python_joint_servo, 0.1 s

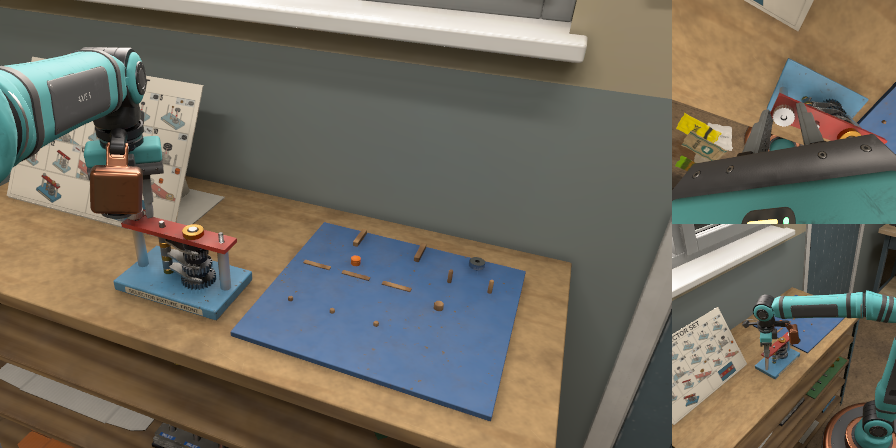R joints -7 -6 107 0 79 166, 591 64 130, 0 0 -100, 36 -93 0, 35. Base. Camera -205 -327 619, 85 6 -52, 9 -100 3
arm.servo_j([-0.122, -0.102, 1.866, -0.004, 1.376, 2.897])
arm.gripper.move(0.035)
base.move(0.000, 0.000, 0.000)

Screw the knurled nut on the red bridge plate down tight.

arm.servo_j([-0.121, -0.102, 1.866, -0.004, 1.376, 2.827])
